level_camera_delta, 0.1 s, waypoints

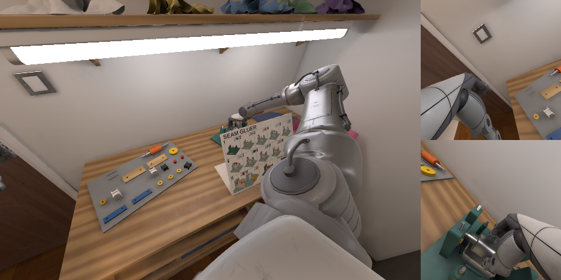R 152 581 756, 0 100 0, -70 0 72, 33, tips 14 24 134, 25 74 135, 7 74 135, -11 75 131. L -513 292 225, 0 100 0, 70 0 -72, 104, tips 9 10 133, 25 -112 135, 6 -113 135, -11 -113 131. Base. Head -44 41. Camera 654, 0 66 75, 100 0 0

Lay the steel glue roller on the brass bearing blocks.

R500510500500500499485t503534489i498483494m499487495r499495499 L500500500500500500500 B500500500 E501500
